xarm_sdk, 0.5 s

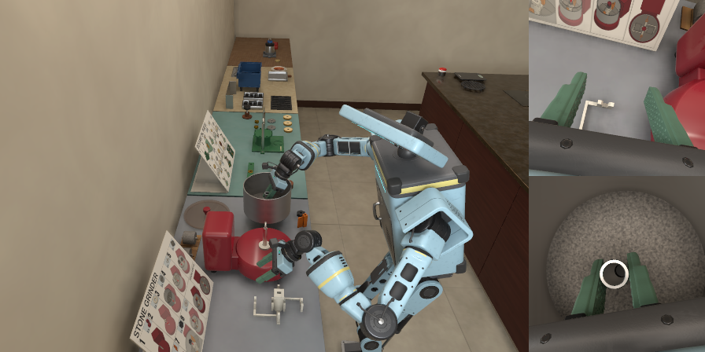R 546 -208 138, 47 12 -87, 24 -97 -1, 23. L 554 274 184, 72 1 -70, 2 -100 0, 63. Base. Camera 535 1208 1197, 1 -83 -56, -100 -3 2
right.set_servo_cartesian([545.7, -207.8, 137.9, -179.4, -29.3, 13.5])
right.set_gripper_position(179)
left.set_servo_cartesian([554.3, 273.7, 184.3, -179.9, -45.9, 1.0])
left.set_gripper_position(484)
base.move(0.0, 0.0, 0.0)

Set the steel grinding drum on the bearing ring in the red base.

right.set_servo_cartesian([552.0, -143.0, 248.1, -179.1, -30.2, 23.1])
right.set_gripper_position(64)
left.set_servo_cartesian([553.4, 274.3, 183.3, -179.9, -45.9, 1.0])
base.move(0.1, -0.1, 0.0)
